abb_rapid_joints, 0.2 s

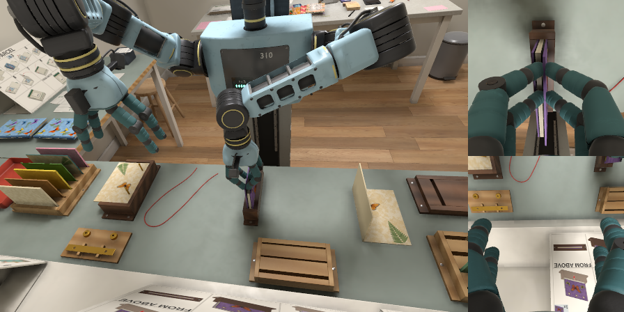R joints 137 21 -124 58 133 -103 -61, 530 -190 366, 0 0 -100, 0 100 0, 112, tips 19 -66 131, 19 66 131, -19 66 131, -19 -66 131. L joints 118 12 -114 99 -64 72 -14, 409 -3 127, -1 3 -100, -1 -100 -3, 0, tips 19 5 130, 19 -8 131, -19 -8 130, -19 6 130. Torso joints 630. Base. Camera 850 112 643, -70 -22 -68, -17 98 -13
T_ROB_R: MoveAbsJ [137.2,20.9,-123.8,58.2,133.1,-103.0,-61.1], vmax, fine, tool0;
T_ROB_R: g_MoveTo 111.7;
T_ROB_R: Set_thumb [18.6,-65.9,131.2];
T_ROB_R: Set_index [18.6,65.7,131.2];
T_ROB_R: Set_middle [-18.6,65.7,131.2];
T_ROB_R: Set_ring [-18.6,-65.7,131.2];
T_ROB_L: MoveAbsJ [118.4,12.0,-113.7,99.2,-63.8,72.3,-13.8], vmax, fine, tool0;
T_ROB_L: g_MoveTo 0.0;
T_ROB_L: Set_thumb [18.7,4.8,130.1];
T_ROB_L: Set_index [18.6,-8.2,130.6];
T_ROB_L: Set_middle [-18.6,-7.6,130.5];
T_ROB_L: Set_ring [-18.6,5.7,130.1];
Set_torso [630.0];
Set_base [0.0,0.0,0.0];

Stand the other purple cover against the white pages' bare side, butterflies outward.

T_ROB_R: MoveAbsJ [137.1,20.9,-123.8,58.1,133.1,-103.0,-61.1], vmax, fine, tool0;
T_ROB_L: MoveAbsJ [118.3,12.0,-113.8,99.2,-63.8,72.2,-13.8], vmax, fine, tool0;
T_ROB_L: g_MoveTo 2.6;
T_ROB_L: Set_thumb [18.7,8.3,130.1];
T_ROB_L: Set_index [18.6,-12.3,130.6];
T_ROB_L: Set_middle [-18.6,-11.7,130.5];
T_ROB_L: Set_ring [-18.6,9.2,130.1];
Set_base [0.1,0.0,0.0];
